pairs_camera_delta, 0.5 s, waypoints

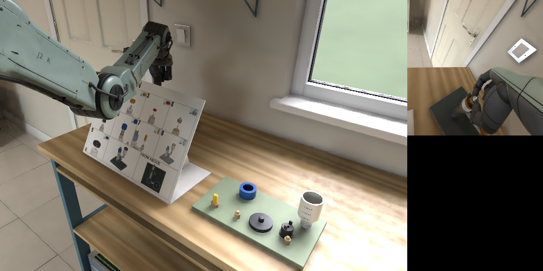R -171 -177 1122, -3 85 53, -1 -53 85, 3, tips 17 39 128, 29 70 131, 8 54 84, -13 50 75. Camera 565, 2 -87 -49

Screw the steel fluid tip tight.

position x=+0 y=+0 z=-1 grip=+3 thumb thumb_x=+8 thumb_y=-3 thumb_z=+0 index index_x=-6 index_y=+4 index_z=+0 middle middle_x=+0 middle_y=+0 middle_z=-1 ring ring_x=+0 ring_y=+0 ring_z=+0
